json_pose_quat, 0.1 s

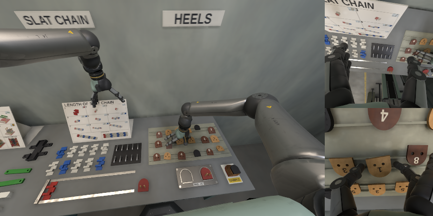R 514 -195 829, 0 1 -100, -1 100 1, 64, tips 0 -42 145, 23 102 129, 0 40 147, -23 102 129. L 641 222 1147, 0 0 -100, 0 -100 0, 126, tips 0 76 145, 23 -74 147, 0 -74 147, -23 -74 147. Base. Camera 138 -12 1543, 71 -10 -69, -14 -99 0
{"right": {"position": [0.514, -0.195, 0.829], "rotation": [0.001, -0.005, 1.000, 0.005], "gripper": 0.064, "thumb": [0.000, -0.042, 0.145], "index": [0.023, 0.102, 0.129], "middle": [0.000, 0.040, 0.147], "ring": [-0.023, 0.102, 0.129]}, "left": {"position": [0.641, 0.222, 1.147], "rotation": [0.000, -1.000, 0.000, 0.001], "gripper": 0.126, "thumb": [0.000, 0.076, 0.145], "index": [0.023, -0.074, 0.147], "middle": [0.000, -0.074, 0.147], "ring": [-0.023, -0.074, 0.147]}, "base": [0.000, 0.000, 0.000]}

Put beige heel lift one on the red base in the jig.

{"right": {"position": [0.514, -0.194, 0.824], "rotation": [0.002, -0.005, 1.000, 0.006], "gripper": 0.065, "index": [0.023, 0.102, 0.130], "middle": [0.000, 0.041, 0.147], "ring": [-0.023, 0.102, 0.130]}, "left": {"position": [0.640, 0.222, 1.147], "rotation": [0.000, -1.000, 0.000, 0.000]}}
